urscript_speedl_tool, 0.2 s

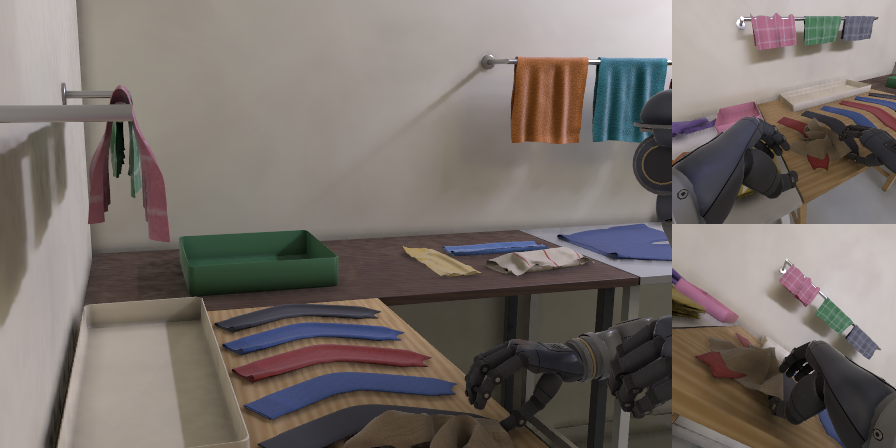R 211 433 931, -68 71 -18, -68 -71 -18, 40, tips 15 19 124, 21 74 125, 4 75 125, -13 75 122, -27 77 109. L 320 311 733, -29 80 53, 96 24 17, 32, tips 15 -23 124, 21 -70 125, 4 -70 125, -13 -71 121, -28 -73 110. Base. Camera 468, 0 19 98, 100 0 0

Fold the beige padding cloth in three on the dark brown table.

speedl(in_tool([0.000, 0.023, 0.027, 0.00, 0.00, 0.00]), a=5) # right
rq_move(148) # right
set_thumb([0.000, 0.000, 0.000]) # right
set_index([0.000, 0.000, 0.000]) # right
set_middle([0.000, 0.000, 0.000]) # right
set_ring([0.000, 0.000, 0.000]) # right
set_little([0.000, 0.000, 0.000]) # right
speedl(in_tool([0.000, 0.000, 0.000, 0.00, 0.00, 0.00]), a=5) # left
rq_move(170) # left
set_thumb([0.000, 0.000, 0.000]) # left
set_index([0.000, 0.000, 0.000]) # left
set_middle([0.000, 0.000, 0.000]) # left
set_ring([0.000, 0.000, 0.000]) # left
set_little([0.000, 0.000, 0.000]) # left
set_base([0.000, 0.000, 0.00])
